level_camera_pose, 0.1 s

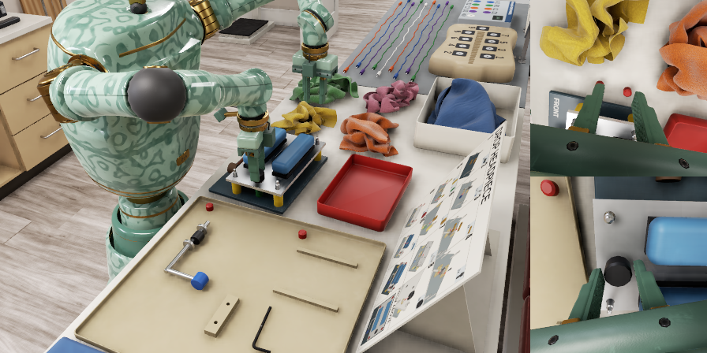R -55 654 962, 1 100 0, 26 0 96, 36. L 100 605 1233, -1 100 1, 87 1 -48, 34. Base. Camera 737, -3 57 82, 100 6 0
R486663490501600500526500596036 L525651558499600501587501452034 B500500500

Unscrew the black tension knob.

R486662490500600500552500585036
